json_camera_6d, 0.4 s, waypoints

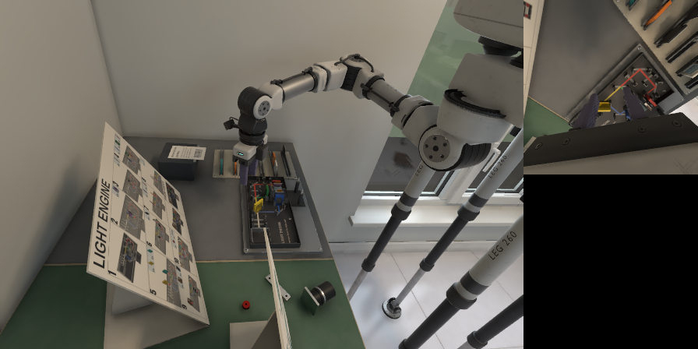R -40 4 792, -10 79 60, 45 -50 74, 44. Base. Camera 1389, 10 -79 -60
{"arm": {"position": [-0.040, 0.004, 0.792], "rotation": [-0.885, -0.348, 0.309, 0.454, -0.500, 0.737], "gripper": 0.044}, "base": [0.000, 0.000, 0.000]}

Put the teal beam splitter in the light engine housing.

{"arm": {"position": [-0.120, -0.069, 0.886], "rotation": [-0.995, -0.084, -0.061, 0.002, -0.606, 0.796], "gripper": 0.044}, "base": [0.000, 0.000, 0.000]}
